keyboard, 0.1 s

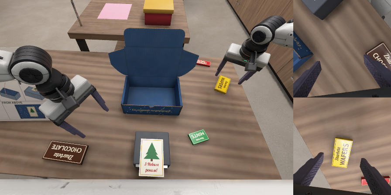R 378 461 439, 13 97 22, -86 0 51, 91. L -188 445 212, 16 99 0, -57 9 -82, 106. Base. Head 0 55. Camera 551, 0 82 57, 100 0 0

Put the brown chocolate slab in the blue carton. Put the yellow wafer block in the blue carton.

R> d1 w1 L> a19 f3 s12 k1 q4 j1
